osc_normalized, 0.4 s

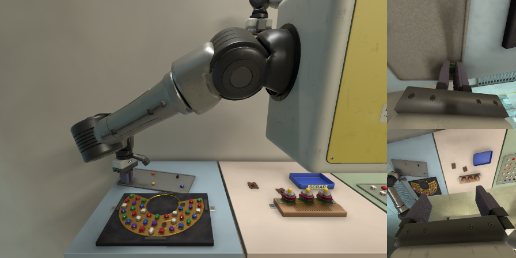R 525 46 569, 0 0 -100, 0 -100 0, 94. L 457 588 22, 0 0 -100, -89 45 0, 13. Camera -340 317 456, 97 -2 -25, -2 -100 1

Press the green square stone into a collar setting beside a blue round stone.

[0.000, 0.000, 0.000, 0.000, 0.000, 0.000, -1.00, -0.025, -0.034, 0.130, 0.000, 0.000, 0.013, 1.00]
